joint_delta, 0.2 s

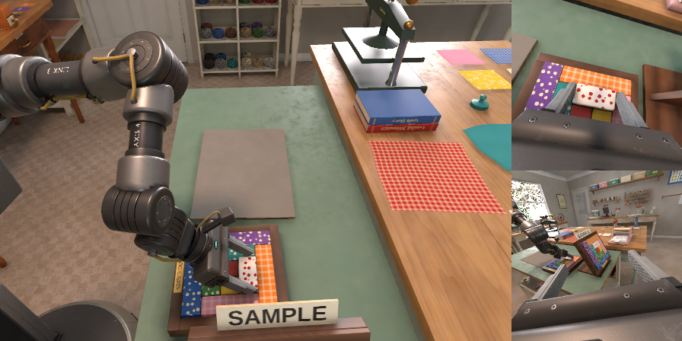R joints -3 51 52 135 -64 15 -100, 429 -382 292, 76 65 -7, 65 -75 12, 110. L joints 104 5 -123 101 -71 -34 21, 631 125 66, 68 17 -72, 24 -97 0, 74. Torso joints 672. Base. Camera 708 -221 681, -13 71 -69, 98 17 0

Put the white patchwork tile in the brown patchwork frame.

L500495489498510499503490 B500500500
